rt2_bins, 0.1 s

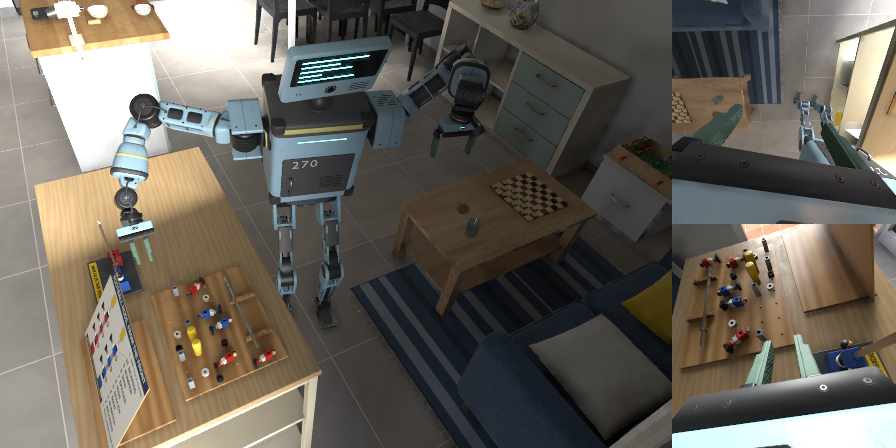R 282 -628 144, 71 16 -69, 23 -97 1, 29. L 334 367 513, 0 0 -100, 0 -100 0, 110. Base. Camera 1423 -359 1403, -67 23 -71, 25 97 8

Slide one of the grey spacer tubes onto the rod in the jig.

0 139 143 122 128 128 128 188 128 128 128 128 128 128 0 128 128 128
